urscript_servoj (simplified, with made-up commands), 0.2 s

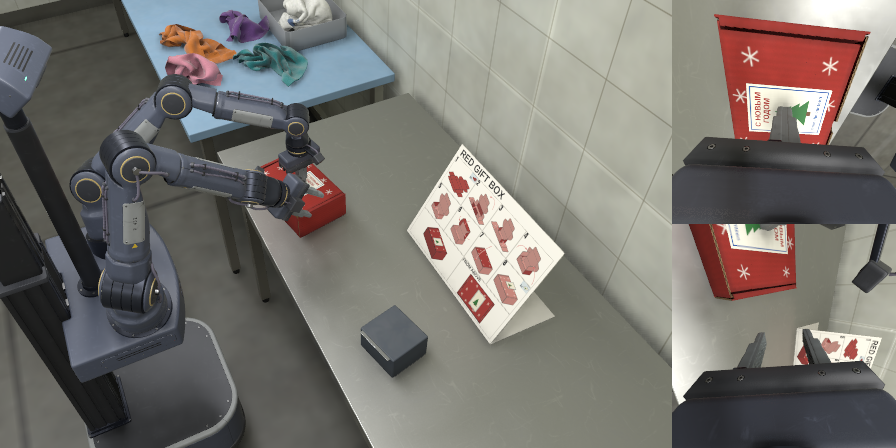R joints -58 31 -54 112 55 7 -144, 558 -122 948, 72 13 -68, 67 13 73, 52. L joints -24 56 -8 58 -13 73 -57, 593 43 875, 0 0 -100, -98 -17 0, 0. Torso joints 422. Base. Camera 139 -1249 2127, 27 63 -72, 90 -43 -3
right: servoj([-1.0048, 0.5366, -0.9483, 1.9584, 0.9645, 0.1246, -2.5182])
right: rq_move(134)
left: servoj([-0.4147, 0.9779, -0.1435, 1.0138, -0.2238, 1.2787, -0.9912])
left: rq_move(255)
set_torso([0.422])
set_base([0.000, 0.000, 0.0000])

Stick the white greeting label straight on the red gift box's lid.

right: servoj([-1.0417, 0.6239, -1.1349, 1.8527, 0.8810, 0.3607, -2.4173])
right: rq_move(115)
left: servoj([-0.4269, 0.9515, -0.1433, 1.0483, -0.2250, 1.2738, -0.9805])
set_base([0.000, 0.000, 0.0002])
